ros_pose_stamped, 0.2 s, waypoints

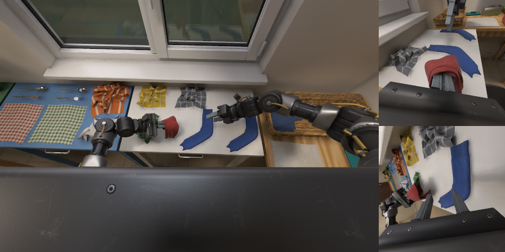R 487 -116 918, 15 67 -73, 4 -74 -67, 45. L 466 106 892, 27 -88 -39, -94 -14 -31, 3. Base. Head 0 64. Camera 112 0 1604, 44 0 -90, 0 -100 0
right_pose: {position: {x: 0.4871, y: -0.1164, z: 0.9180}, orientation: {x: -0.930, y: 0.007, z: -0.076, w: 0.359}}
right_gripper: {position: 0.0450}
left_pose: {position: {x: 0.4661, y: 0.1059, z: 0.8922}, orientation: {x: 0.574, y: -0.606, z: 0.493, w: 0.246}}
left_gripper: {position: 0.0033}
base: {forward: 0.0000, left: 0.0000, turn_left: 0.000}
head: {pan: 0.001, tilt: 1.121}

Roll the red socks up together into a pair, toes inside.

right_pose: {position: {x: 0.4783, y: -0.1199, z: 0.9246}, orientation: {x: -0.912, y: 0.070, z: -0.044, w: 0.402}}
left_pose: {position: {x: 0.4664, y: 0.0996, z: 0.9032}, orientation: {x: 0.533, y: -0.604, z: 0.537, w: 0.248}}
left_gripper: {position: 0.0044}
